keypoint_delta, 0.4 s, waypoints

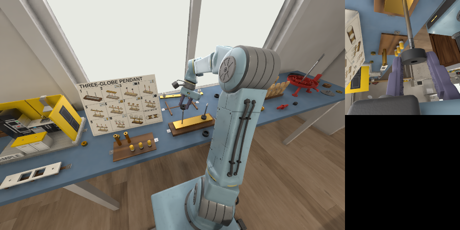R 48 388 493, -36 85 -40, 75 0 -67, 32. Base. Camera 1429, 0 69 72, 100 0 0

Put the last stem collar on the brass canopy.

R500564500514500487486500512
